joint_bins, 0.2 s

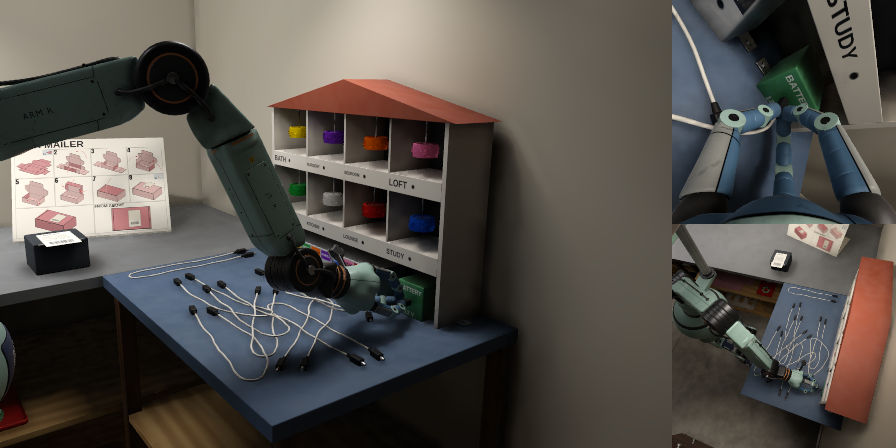R joints 21 60 89 -29 -45 75, 704 -202 46, 91 -1 -41, 20 -87 46, 3, tips 0 -13 147, 4 3 145, -9 5 146. Torso joints 288. Base. Camera -18 -975 454, 58 78 -24, 80 -60 1

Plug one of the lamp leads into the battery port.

124 116 149 155 127 116 69 128 121 128 135 133 128 121 132 128 128 128 128 128
